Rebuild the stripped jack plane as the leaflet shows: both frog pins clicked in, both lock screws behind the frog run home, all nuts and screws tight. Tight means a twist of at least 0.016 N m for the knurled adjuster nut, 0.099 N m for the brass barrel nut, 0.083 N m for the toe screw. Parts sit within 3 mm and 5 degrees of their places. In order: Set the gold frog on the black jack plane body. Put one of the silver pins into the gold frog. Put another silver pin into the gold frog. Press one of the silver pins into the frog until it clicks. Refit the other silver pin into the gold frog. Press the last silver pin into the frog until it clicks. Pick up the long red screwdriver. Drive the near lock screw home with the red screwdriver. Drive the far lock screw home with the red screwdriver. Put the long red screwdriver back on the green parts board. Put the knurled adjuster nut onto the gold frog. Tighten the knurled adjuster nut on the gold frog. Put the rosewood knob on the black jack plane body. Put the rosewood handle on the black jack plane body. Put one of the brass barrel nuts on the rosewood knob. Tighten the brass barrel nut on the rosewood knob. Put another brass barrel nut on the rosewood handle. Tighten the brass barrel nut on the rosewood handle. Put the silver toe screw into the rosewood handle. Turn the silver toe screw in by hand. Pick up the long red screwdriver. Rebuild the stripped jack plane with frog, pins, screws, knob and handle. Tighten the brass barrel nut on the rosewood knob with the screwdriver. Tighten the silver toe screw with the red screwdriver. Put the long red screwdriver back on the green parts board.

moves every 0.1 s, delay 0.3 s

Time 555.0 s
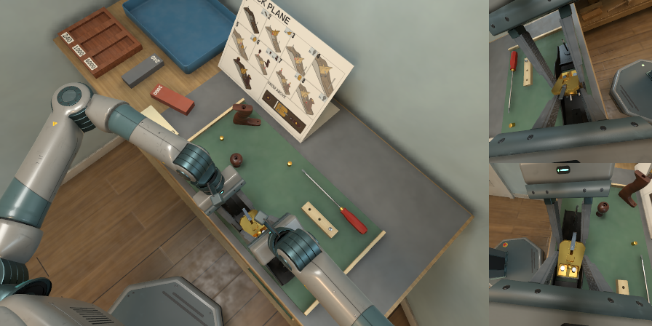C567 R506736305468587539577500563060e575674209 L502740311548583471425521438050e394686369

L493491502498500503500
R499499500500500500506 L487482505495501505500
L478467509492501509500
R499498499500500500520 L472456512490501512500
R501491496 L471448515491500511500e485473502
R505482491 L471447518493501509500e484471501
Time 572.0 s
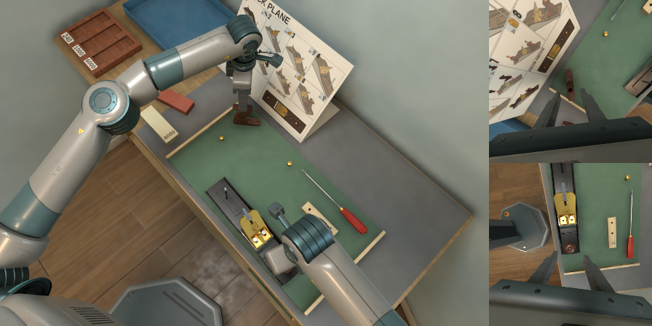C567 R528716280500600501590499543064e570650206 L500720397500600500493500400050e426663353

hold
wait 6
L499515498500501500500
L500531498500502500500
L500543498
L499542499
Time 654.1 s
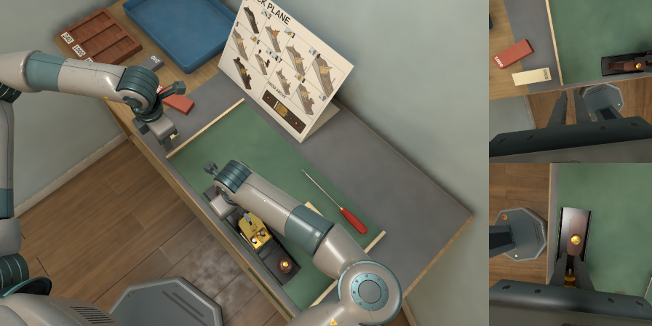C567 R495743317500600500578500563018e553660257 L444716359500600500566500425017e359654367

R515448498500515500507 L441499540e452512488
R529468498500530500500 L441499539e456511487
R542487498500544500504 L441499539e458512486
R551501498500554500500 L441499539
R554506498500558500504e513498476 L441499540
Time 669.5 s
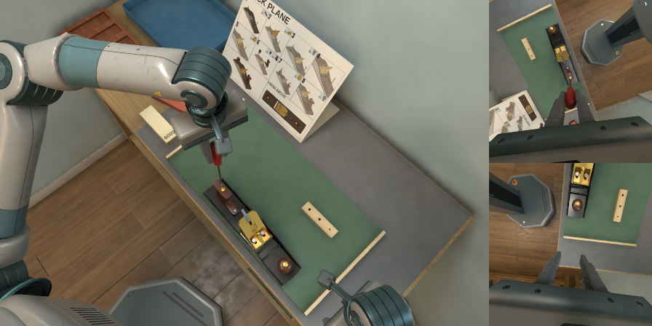C567 R551708250500600500576500565048e571665171 L485671329500600500412500452024e404623345

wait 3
L499498498500499500500
L500498497500498499500
L500500497
L499501498
L498502499
hold
hold
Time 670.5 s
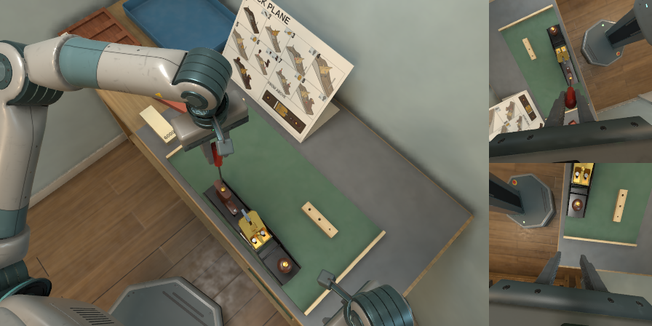C567 R551708250500600500576500565048e571665171 L485671328500600500413500451024e404622345

hold
hold
L498499500499500500500
hold
L499500500
L499500499500499500500
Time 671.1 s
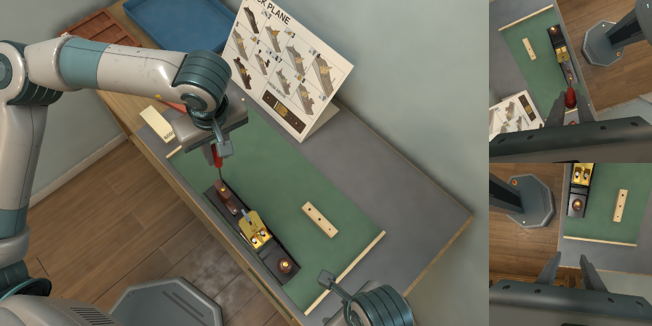C567 R551708250500600500576500565048e571665171 L485671328500600500413500451024e404623345

hold
hold
L498499500500500500500
hold
hold
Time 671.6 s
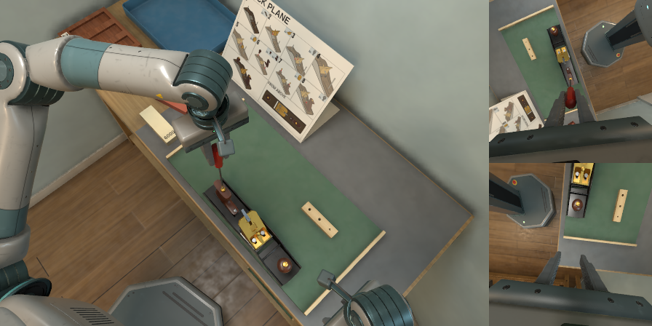C567 R551708250500600500576500565048e571665171 L486672328500600500413500450024e404623346

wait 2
L498499499
L499499498
L499500497
L500500497500501500500
L499500497
L499500497
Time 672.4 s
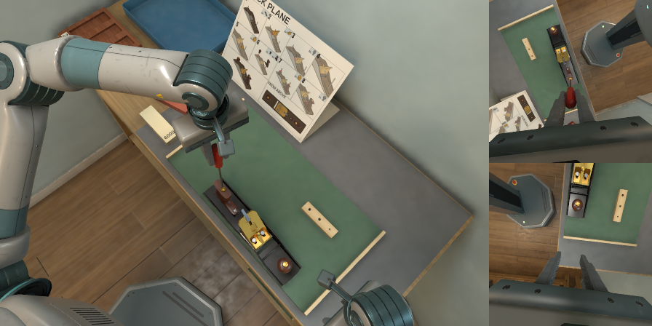C567 R551708250500600500576500565048e571665171 L486672328500600499413500450024e404623346

L499500498
L498500500
L498500501
L497500502
L497500502
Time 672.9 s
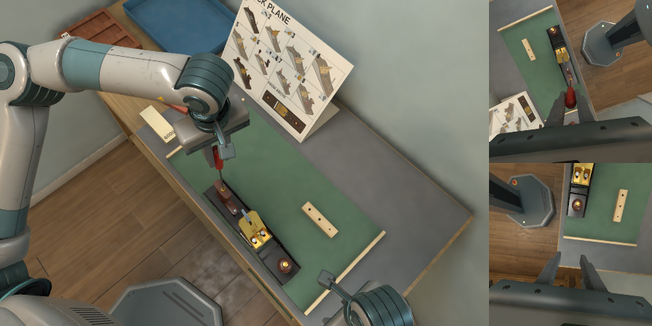C567 R551708250500600500576500565048e571665171 L486672327500600500413500451024e405623345

hold
hold
L498500500501500500500
hold
hold
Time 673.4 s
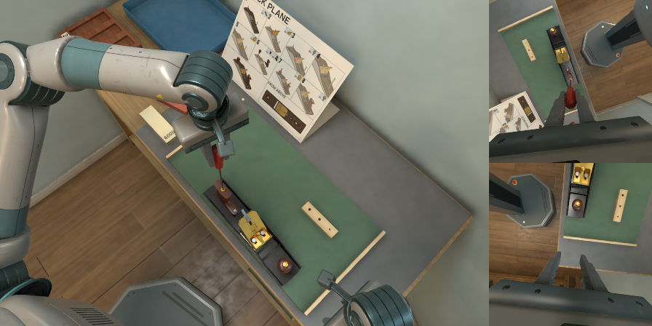C567 R551708250500600500576500565048e571665171 L486672328500600499413500451024e404624346

L498500500501501500500
L498500501501507500500
L498501501502515500500
L498501501502521500500
L498501501502523500500
L498501500501524501500
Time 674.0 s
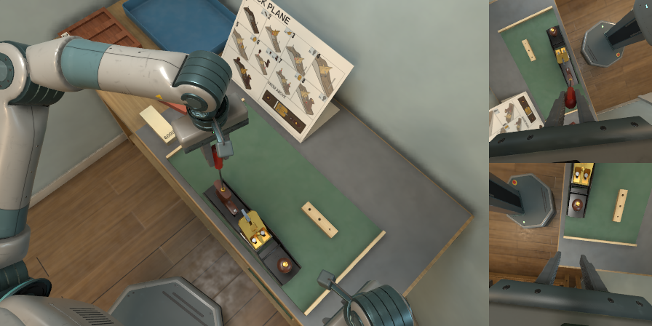C567 R551708250500600500576500565048e571665171 L486672328500600499412500453024e404624346

L498500501501524501500
L498500500501524501500
L498500500501524500500
L498501500501524500500
L498501501501524500500
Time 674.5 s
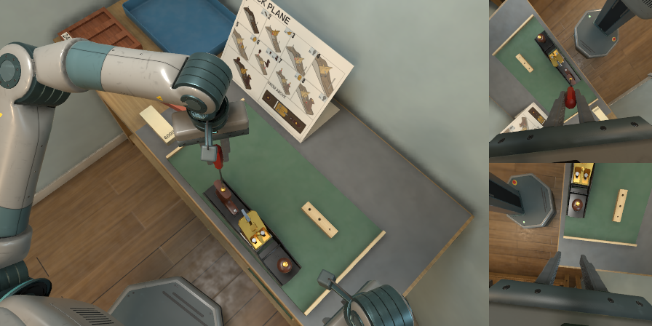C567 R551708250500600500576500565048e571665171 L486672328500600500401500483024e405627348

L498501501501524501500
L498501500501524501500
L498501500501520501500
L498501500501515501500
L498501500500511500500
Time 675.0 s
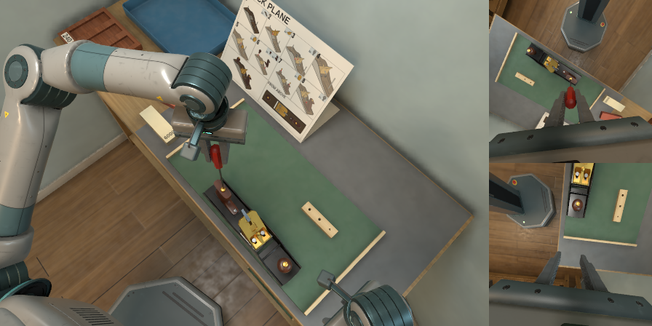C567 R551708250500600500576500565048e571665171 L485672328500600500401500517024e407630349

L498499500500500500500
hold
hold
hold
hold
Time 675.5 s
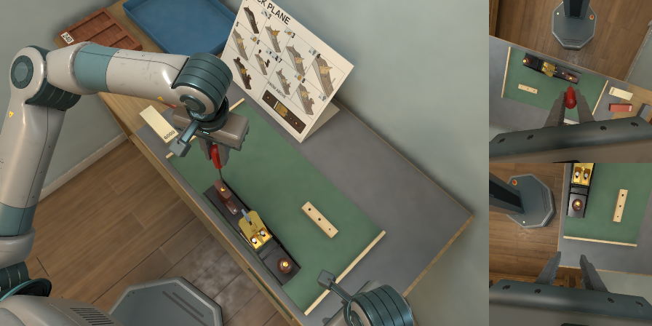C567 R551708250500600500576500565048e571665171 L486672328500600500407500536024e408632350

L498496499500499500500e500496497
L499492498500497500500e499489493
L505484489500492499500e501475483
L513477478499485498500e506464472
L524480464499478497500e515465466
